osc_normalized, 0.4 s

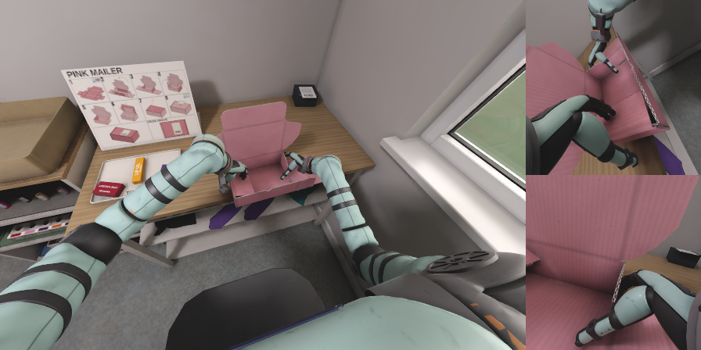R 534 -242 811, 18 58 -80, 98 -12 13, 81, tips 25 -11 103, 17 88 104, 3 85 105. L 469 -37 876, 4 22 -97, -46 87 18, 68, tips 13 0 105, 18 -79 105, 3 -81 106. Base. Camera 126 -24 1369, 56 -19 -80, -28 -96 3

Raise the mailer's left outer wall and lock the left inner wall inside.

[0.000, 0.002, 0.000, 0.000, 0.000, 0.000, -0.74, 0.000, 0.000, 0.000, 0.000, 0.000, 0.000, 0.000, 0.000, 0.000, 0.060, 0.008, -0.066, -0.262, -0.235, -0.262, -0.67, 0.000, 0.000, 0.000, 0.000, 0.000, 0.000, 0.005, 0.007, -0.007, 0.000, 0.000, 0.000]
